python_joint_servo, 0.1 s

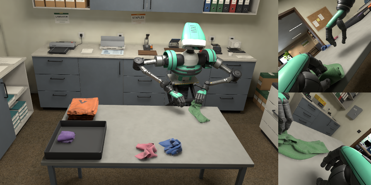R joints 18 91 -28 126 78 -17 0, 473 -235 60, 28 20 -94, 75 57 35, 26, tips 15 27 124, 21 67 125, 4 67 125, -13 68 121, -27 70 110. L joints 66 47 -93 130 -13 -42 77, 416 -56 36, 40 -39 -83, -59 59 -56, 3, tips 17 -42 122, 22 -60 126, 3 -59 125, -13 -54 122, -28 -55 109. Torso joints 215. Base. Camera 2064 -1025 1012, -87 23 -44, 24 97 3
right.servo_j([0.313, 1.580, -0.497, 2.195, 1.360, -0.289, 0.006])
right.gripper.move(0.026)
right.move_thumb(0.015, 0.027, 0.124)
right.move_index(0.021, 0.067, 0.125)
right.move_middle(0.004, 0.067, 0.125)
right.move_ring(-0.013, 0.068, 0.121)
right.move_little(-0.027, 0.070, 0.110)
left.servo_j([1.156, 0.819, -1.630, 2.273, -0.227, -0.735, 1.344])
left.gripper.move(0.003)
left.move_thumb(0.017, -0.042, 0.122)
left.move_index(0.022, -0.060, 0.126)
left.move_middle(0.003, -0.059, 0.125)
left.move_ring(-0.013, -0.054, 0.122)
left.move_little(-0.028, -0.055, 0.109)
torso.move(0.215)
base.move(0.000, 0.000, 0.000)

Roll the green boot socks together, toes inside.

right.servo_j([0.313, 1.578, -0.498, 2.194, 1.362, -0.289, 0.003])
right.gripper.move(0.025)
left.servo_j([1.325, 0.769, -1.677, 2.270, 0.087, -0.809, 1.243])
left.gripper.move(0.000)
left.move_thumb(0.019, -0.065, 0.111)
left.move_index(0.020, -0.042, 0.118)
left.move_middle(0.004, -0.051, 0.121)
left.move_little(-0.028, -0.056, 0.109)
